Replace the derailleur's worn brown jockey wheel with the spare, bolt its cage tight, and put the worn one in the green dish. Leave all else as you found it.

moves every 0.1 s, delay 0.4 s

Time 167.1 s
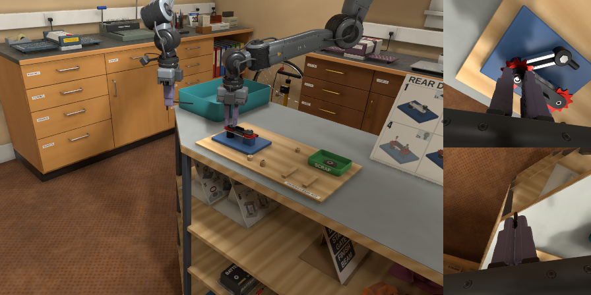C527 R460609535500600500517500599004e462508602 L513621525500600500600500495016e599543541

L499500499499487500500
L499500500500496500500
L500500500500499500500
hold
hold
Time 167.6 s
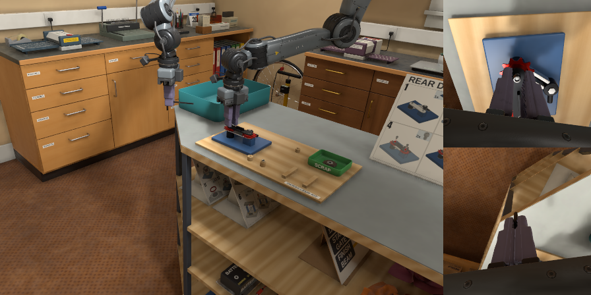C527 R460609535500600500516500599004e462508602 L513621525500600500582500557010e598543543

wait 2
L500500500500518500495
L500500500500538500495
L500500500500550500495
L500500500500556500500e503500484
L500500500500558500500
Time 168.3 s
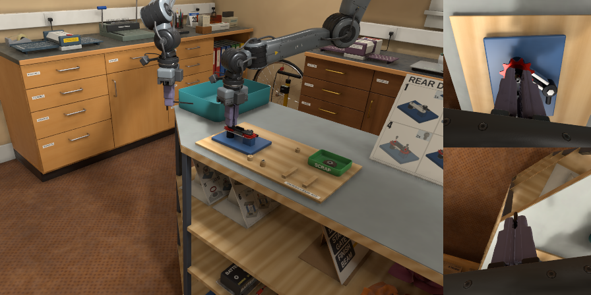C527 R460609535500600500517500599004e462508602 L513621525500600500583500556009e598543542

L500500500500559500500
L499500500500559500500
L499500500500559500500
L499500500500559500500
L499500500500559501500e489492476
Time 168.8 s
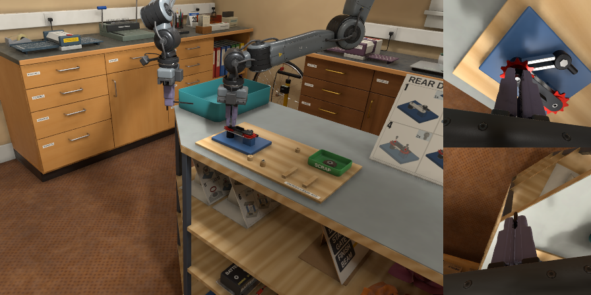C527 R460609535500600500517500599004e462508602 L513621525500600500592500461008e599543535

L499500500500559501500
L499500500500559500500
L499500500500559500500
L499500500500559501500
L499500501500559501500
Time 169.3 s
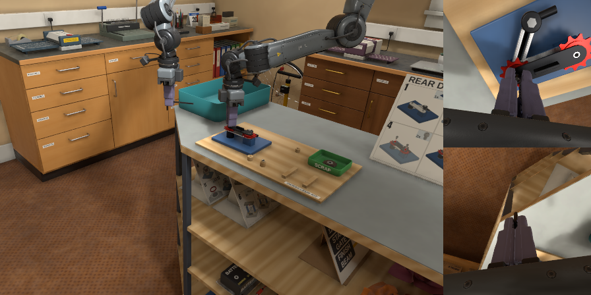C527 R460609535500600500517500599004e462508602 L513621525500600500516500401008e596540526

L499500501500559500500
L499500501500559500500
L499500501500559501500
L499500501500559501500
L500500501500559500500
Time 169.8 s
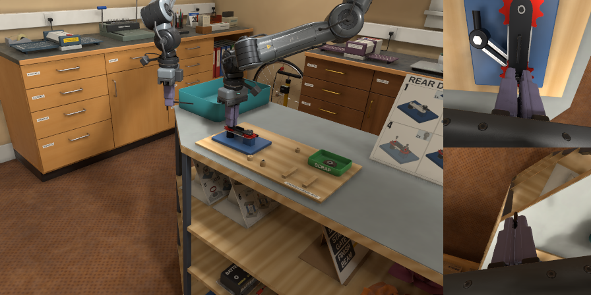C527 R460609535500600500517500599004e462508602 L513621525500600500418500443008e588533513

L500500501500558500500
L500500501500558500500
L500500501500558500500
L500500501500559500500
L500500500500558500500
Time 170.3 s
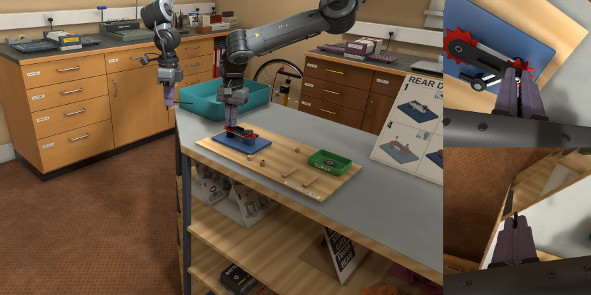C527 R460609535500600500517500599004e462508602 L513621525500600500413500550008e580524505

L500500500500558500500
L500500500500558500500
L500500500500557500500
L500500500500552501500
L500500500500543501510
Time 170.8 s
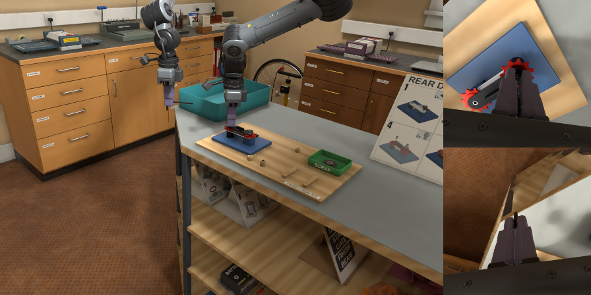C527 R460609535500600500517500599004e462508602 L513621525500600500507500600008e573515500

L500500500500527500508
L500500500500513500500
L500500500500505500500
hold
hold
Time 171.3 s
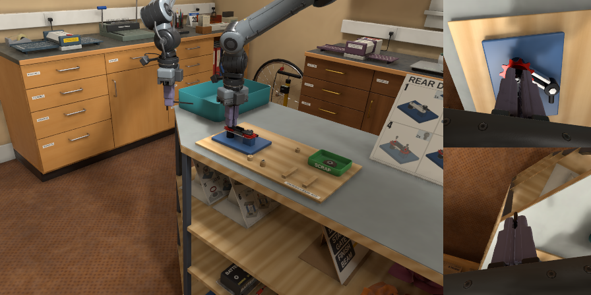C527 R460609535500600500517500599004e462508602 L513621525500600500591500543008e565506499

hold
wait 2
L500500500500482500500
L500500500500462500500
L500501500500450500500
L500500499500445500500
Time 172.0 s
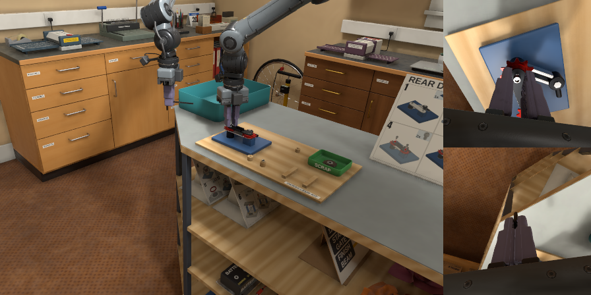C527 R460609535500600500517500599004e462508602 L513621525500600500593500536016e565506499

L500500500500443500500
L500500499499442499500
L500500500500441499500
L500500501500442500500e516519507
L501501499499442500500
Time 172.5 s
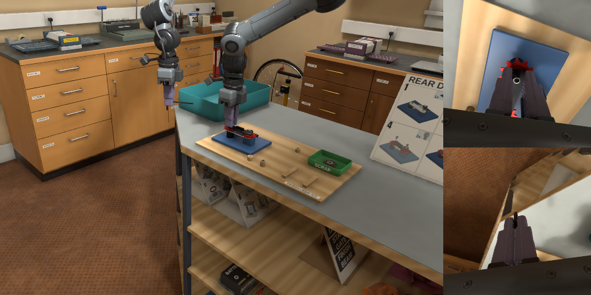C527 R460609535500600500517500599004e462508602 L513621525500600501538500592016e572514499

L500501500499442500500
L499500500500442500500
L500500500500442500500
L500500500500442500500
L499500501500442500500
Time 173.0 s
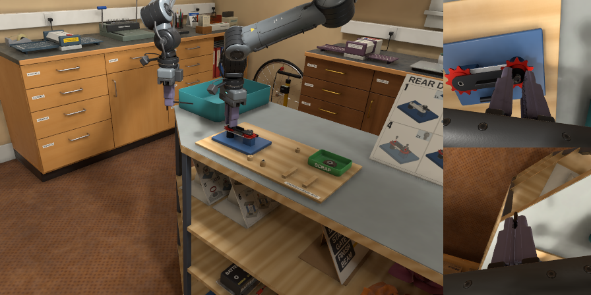C527 R460609535500600500517500599004e462508602 L513621525500600500442500581016e577521503

L500500501499442500500
L500500501499442500500
L500501500500442500500
L499500499500442500500
L500500500499442500500
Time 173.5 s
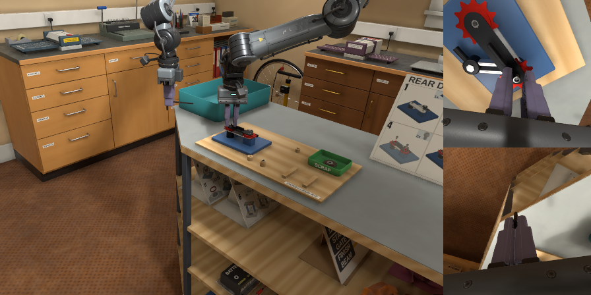C527 R460609535500600500517500599004e462508602 L513621525500600501401500483016e584529509

L500500501499442500500
L500500500500442500500
L500500500500442501500
L500500500499442500500
L500500500499443500500
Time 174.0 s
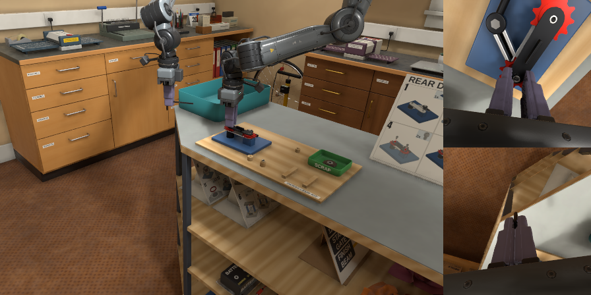C527 R460609535500600500517500599004e462508602 L513621525501600500484500401016e594539523

L499500500499443501500
L500500500499442500500
L500500501500442500500
L498500500499444500500
L500500499499449500500
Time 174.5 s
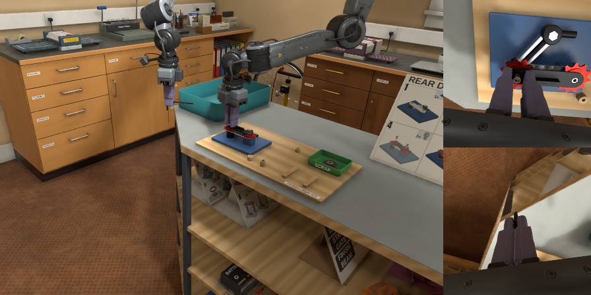C527 R460609535500600500517500599004e462508602 L513621525500600501575500434016e598542532

L500500500499457500491
L500500500500473500500
L500500500500488500500
L500500499499496500500
L500500500499499500500
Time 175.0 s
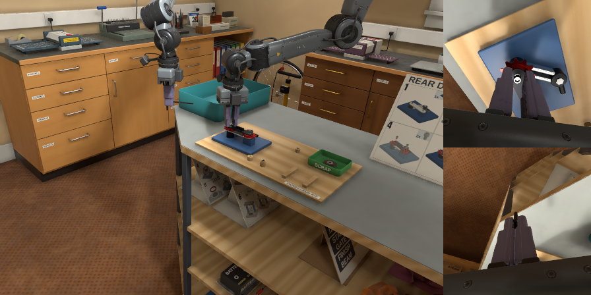C527 R460609535500600500517500599004e462508602 L513621525500600500594500535016e599543541

hold
hold
hold
hold
L500500500500518500495
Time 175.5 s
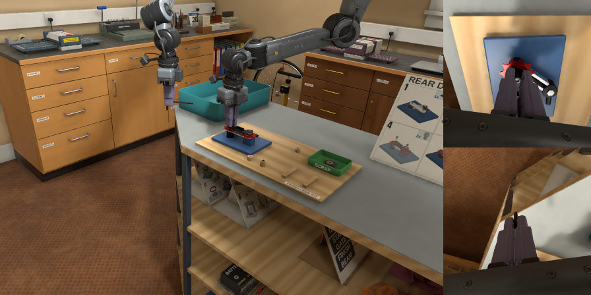C527 R460609535500600500517500599004e462508602 L513621525500600500581500559009e598543543

L500500500500538500495
L500500500500550500495
L500500500500556500500
L500500500500558500500e500498483
L500500500500559500500
L499500500500559500500
L499500500500559500500
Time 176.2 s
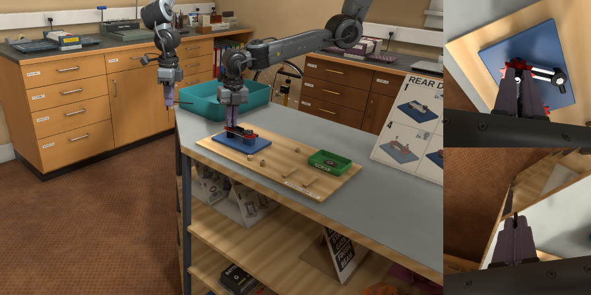C527 R460609535500600500517500599004e462508602 L513621525500600500599500515009e599543540

L499500500500559500500
L499500500500559501500
L499500500500559501500e487491474
L499500500500559500500
L499500500500559500500
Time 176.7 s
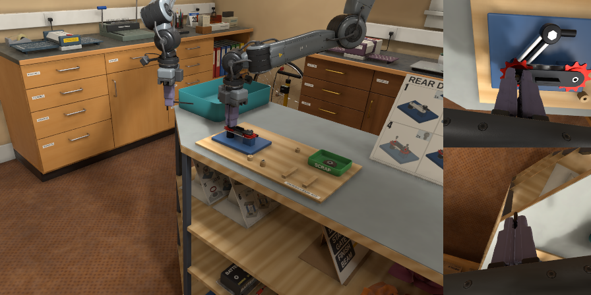C527 R460609535500600500517500599004e462508602 L513621525500600500547500412008e597541529

L499500500500559501500
L499500501500559501500
L499500501500559500500
L499500501500558500500
L499500501500558501500
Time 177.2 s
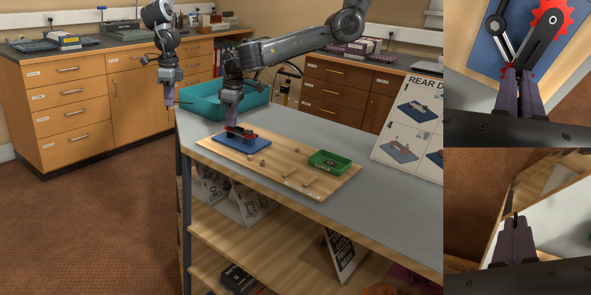C527 R460609535500600500517500599004e462508602 L513621525500600501450501413008e591536518

L499500501500559501500
L500500501500559500500
L500500501500558500500
L500500501500558500500
L500500501500558500500
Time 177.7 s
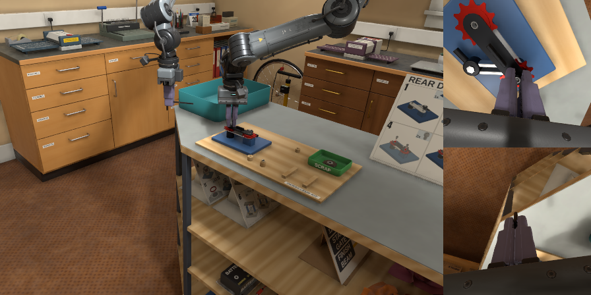C527 R460609535500600500517500599004e462508602 L513621525500600500402500518008e581526506

L500500501500558501500
L500500501500558501500
L500500500500558500500
L500500500500558500500
L500500500500557500500
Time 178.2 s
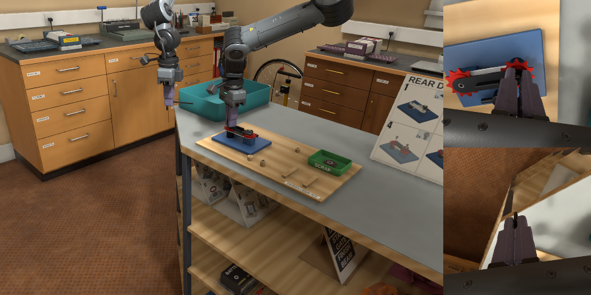C527 R460609535500600500517500599004e462508602 L513622525500600500464500593008e575519502

L500500500500551500500
L500500500500543500510
L500500500499528500507
L500500499499513500500
L500500499500505500500
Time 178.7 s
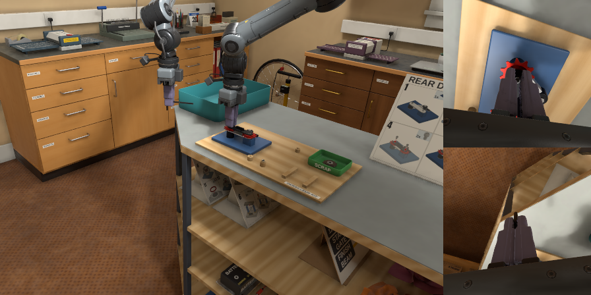C527 R460609535500600500517500599004e462508602 L513622525500600501574500567008e567508499

hold
hold
hold
hold
hold
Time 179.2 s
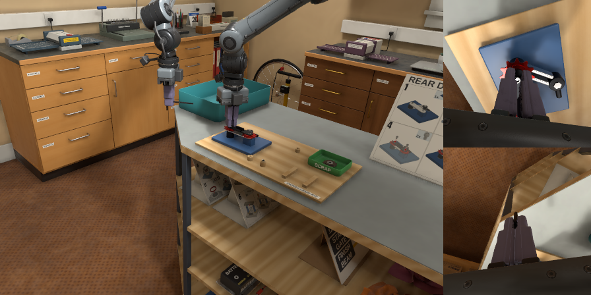C527 R460609535500600500517500599004e462508602 L513622525500600500594500535019e565506499

hold
hold
L500500501500481500500
L500500501500462500500
L501500500500451500500
L500500499500445500500
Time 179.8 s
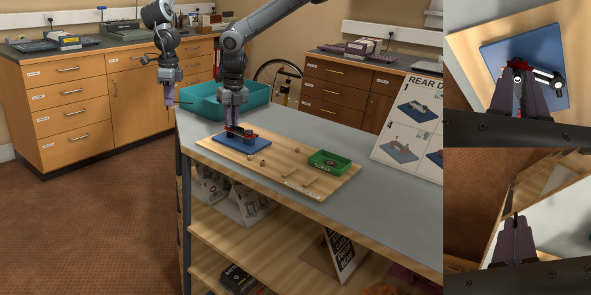C527 R460609535500600500517500599004e462508602 L513622525500600500593500536015e565506499

L500501500500442500500
L500501500500442500500
L500500500500442500500
L500500500500442500500
L500500500500442500500e514518510
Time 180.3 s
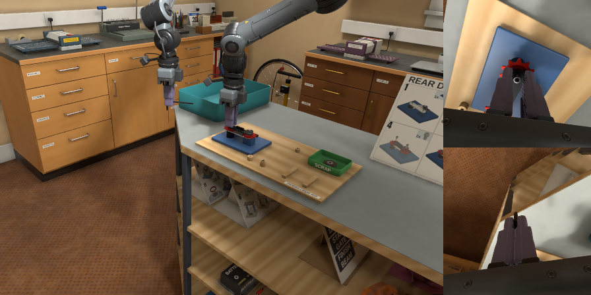C527 R460609535500600500517500599004e462508602 L513621525500600500538500593015e570512499

L500500500500442500500
L500501500500442500500
L500501500500442500500
L500500500500442500500
L500500500500442500500
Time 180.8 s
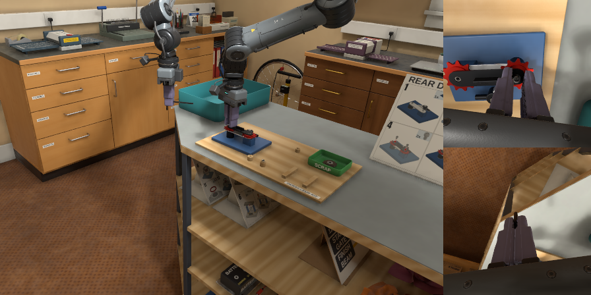C527 R460609535500600500517500599004e462508602 L513621525500600500433500574015e577521502

L500500500500442500500
L500500501500442500500
L499500501500442500500
L499500500500442500500
L500500500500442499500
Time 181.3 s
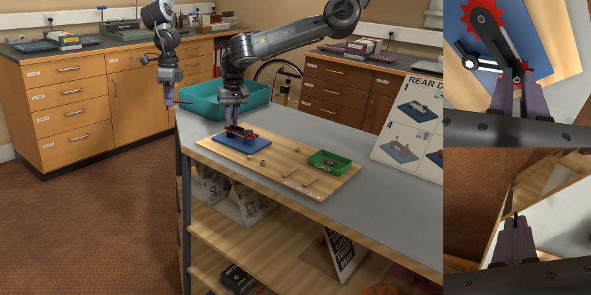C527 R460609535500600500517500599004e462508602 L513622525500600500408500461015e586531511

L501500500500442499500
L500500500499442500500
L500500500499442500500
L500500500499442500500
L499500500499442501500
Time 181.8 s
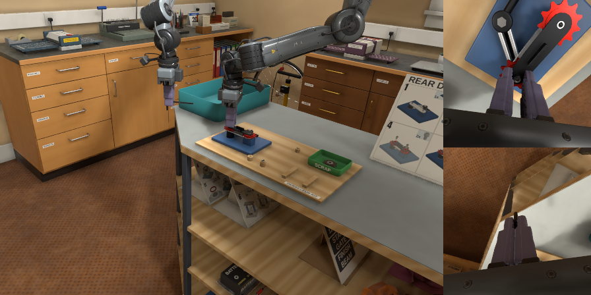C527 R460609535500600500517500599004e462508602 L513621525500600501484501401015e592537520

L499500500499443501500
L500500500500443500500
L499500500500443500500
L499500500499443500500
L500500500499449500500
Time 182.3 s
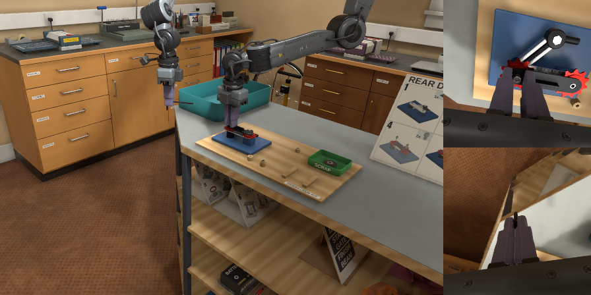C527 R460609535500600500517500599004e462508602 L513622525500600500588500453015e599542534

L500500500499457500492
L500500500499472500500
L499500500499487500500
hold
L500500499500500500500
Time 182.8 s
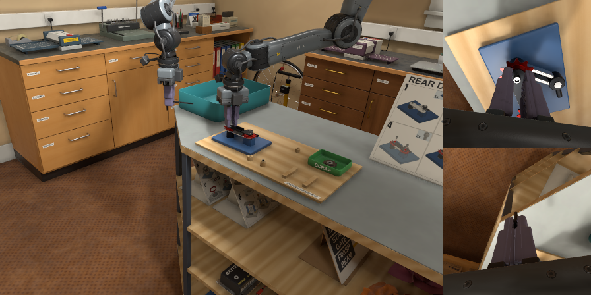C527 R460609535500600500517500599004e462508602 L513622525500600501591500542015e599543541

hold
hold
hold
hold
L500500500500518500495
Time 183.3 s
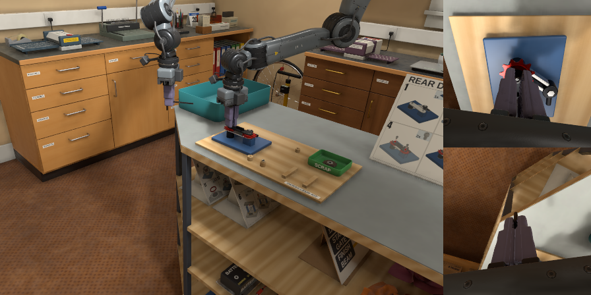C527 R460609535500600500517500599004e462508602 L513622525500600500581500559009e598542543

L500500500500538500495
L500500500500549500495e505502485
L500500500500556500500
L500500499500559500500
L499500499500559500500
L499500499500559500500
L499500499499559501500
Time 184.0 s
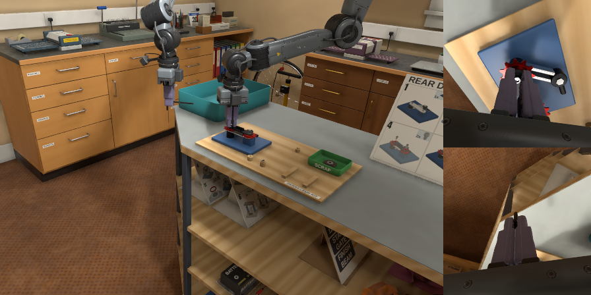C527 R460609535500600500517500599004e462508602 L513622525500600500600500504009e600543538

L499500500499559501500e492493477
L499500500500559500500
L499500500500559500500
L499500500500559501500
L499500500500559501500
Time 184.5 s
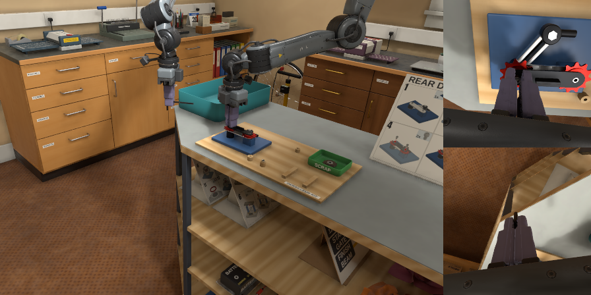C527 R460609535500600500517500599004e462508602 L513622525500600500557500418009e598542531

L499500501499559500500
L499500501499559500500
L499500501500559500500
L499500501500559500500
L499500501500559500500
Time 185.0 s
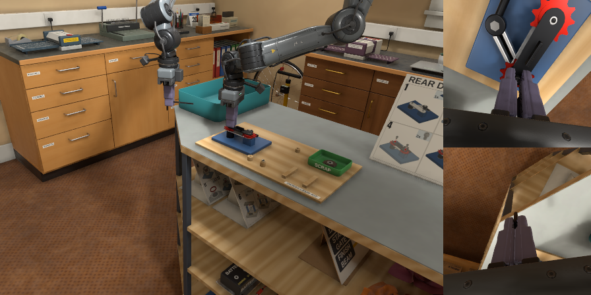C527 R460609535500600500517500599004e462508602 L513622525500600500441500419009e589535516

L499500501500559500500
L500500501500558500500
L500500501500558500500
L500500501500558500500
L500500501501558500500
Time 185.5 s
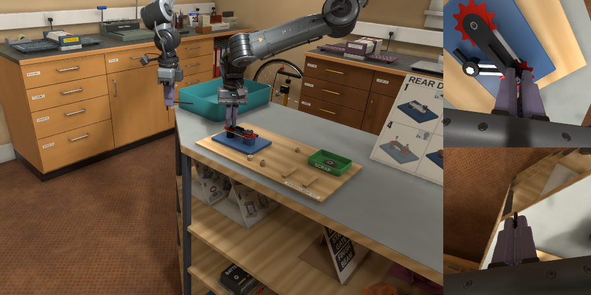C527 R460609535500600500517500599004e462508602 L513622525500600500400500507009e583527508

L500500501500558500500
L500500501500558500500
L500500500500559500500
L500499500500558500500
L500499500500557500500
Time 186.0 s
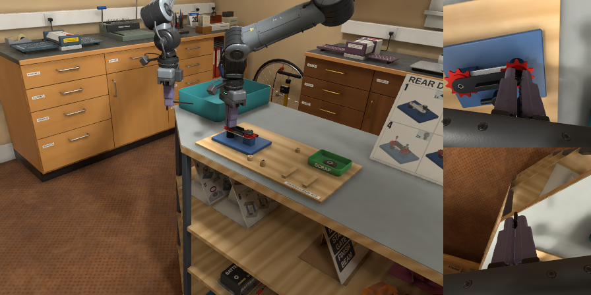C527 R460609535500600500517500599004e462508602 L513622525500600500474500597009e574517501

L500499500500552500500
L500500500500543500510
L500500499500528500507
L500499499500513500500
L500499500500505500500
